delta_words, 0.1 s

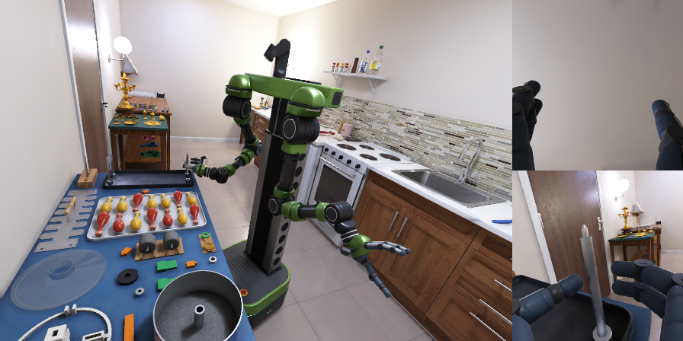R -332 544 1296, -79 -11 60, 60 5 80, 29, tips 0 -24 129, 12 22 131, -12 22 131. L 465 461 491, 47 -8 -88, 4 100 -7, 126, tips 0 75 145, 12 -74 147, -12 -74 147. Base. Camera 652, 6 39 92, 99 -15 0

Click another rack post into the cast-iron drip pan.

R right 1 up 2 near 1 tipaway 0 close 3t500502501i500500500m500500500 L right 0 tipaway 0 B500500500
